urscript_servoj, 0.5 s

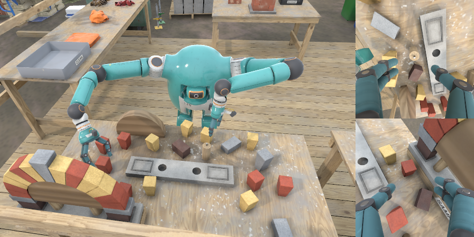R joints 88 87 -65 77 124 -56 27, 639 -381 973, 46 46 -76, 85 -48 23, 82, tips 0 -50 146, 12 49 147, -12 49 147. L joints 134 70 -94 122 -68 73 60, 408 115 994, 5 -9 -99, 96 -28 7, 69, tips 0 43 146, 12 -43 147, -12 -43 147. Torso joints 419. Base. Camera 1215 91 1795, -72 -14 -68, -15 99 -4
servoj([1.5316, 1.5269, -1.1303, 1.3390, 2.1586, -0.9716, 0.4727]) # right
rq_move(90) # right
set_thumb([0.000, -0.050, 0.146]) # right
set_index([0.012, 0.049, 0.147]) # right
set_middle([-0.012, 0.049, 0.147]) # right
servoj([2.3414, 1.2172, -1.6477, 2.1363, -1.1890, 1.2740, 1.0506]) # left
rq_move(116) # left
set_thumb([0.000, 0.043, 0.146]) # left
set_index([0.012, -0.043, 0.147]) # left
set_middle([-0.012, -0.043, 0.147]) # left
set_torso([0.419])
set_base([0.000, 0.000, 0.0000])

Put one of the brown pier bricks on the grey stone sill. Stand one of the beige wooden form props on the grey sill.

servoj([1.4413, 1.3013, -1.1884, 0.8988, 2.2634, -0.9175, 0.5556]) # right
rq_move(89) # right
servoj([2.2556, 1.0184, -1.7476, 2.0832, -1.3157, 1.1968, 1.4330]) # left
rq_move(115) # left
